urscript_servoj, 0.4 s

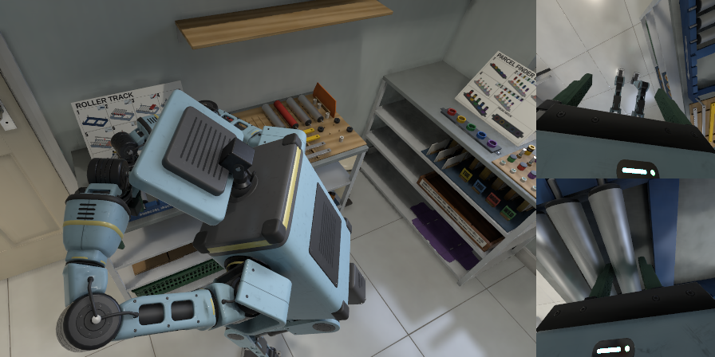R joints 119 34 -87 84 -94 90 104, 591 -192 814, 0 0 -100, -80 -60 0, 44. L joints 154 34 -85 108 -58 102 -101, 413 129 1066, 0 0 -100, 0 -100 0, 110. Torso joints 310. Base. Camera 10 586 1880, 7 -66 -75, -98 -18 7
servoj([2.0731, 0.5858, -1.5115, 1.4728, -1.6411, 1.5784, 1.8151]) # right
rq_move(153) # right
servoj([2.6920, 0.6001, -1.4900, 1.8934, -1.0156, 1.7771, -1.7692]) # left
rq_move(0) # left
set_torso([0.310])
set_base([0.000, 0.000, 0.0000])

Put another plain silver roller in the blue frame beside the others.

servoj([2.0882, 0.5868, -1.5033, 1.4749, -1.6294, 1.5955, 1.8161]) # right
rq_move(134) # right
set_base([0.000, 0.000, 0.0001])
